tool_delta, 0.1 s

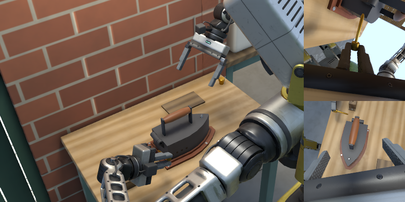R 68 761 1065, -50 76 -42, -77 -16 62, 110. L -39 914 855, 72 42 55, 22 -89 40, 15. Base. Camera 1015, -6 62 78, 100 9 0

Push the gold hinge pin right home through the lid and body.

R500500500 L498498504500501505485 B500500500
